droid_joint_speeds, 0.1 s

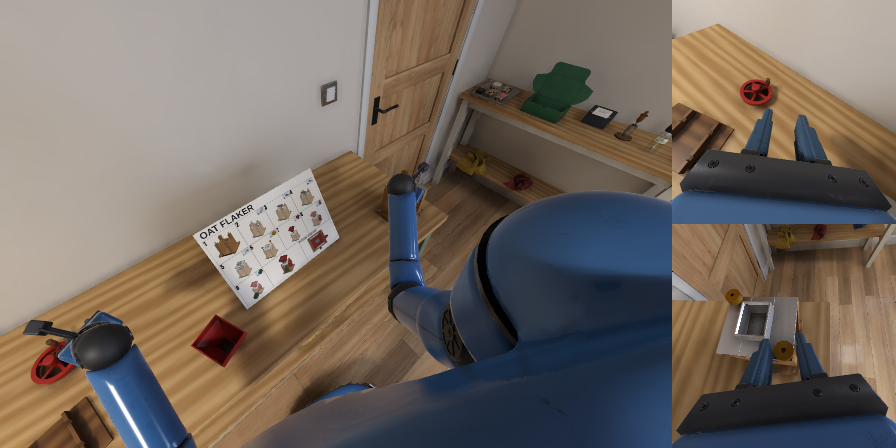R joints 31 20 92 -23 -73 -148, 552 -599 175, 32 -63 -71, -90 -44 -1, 34. L joints 9 -1 122 -28 -73 -151, 533 387 215, 61 55 -57, 67 -74 0, 33. Torso joints 772. Base. Camera 97 -36 832, 55 -30 -78, -48 -88 0

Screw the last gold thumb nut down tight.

[0.23, 0.59, -0.55, 0.66, -0.92, -0.33, 0.64, 0.01, 0.00, 0.00, 0.01, 0.00, 0.00, 0.65, 0.000, 0.000, 0.000, 0.00]
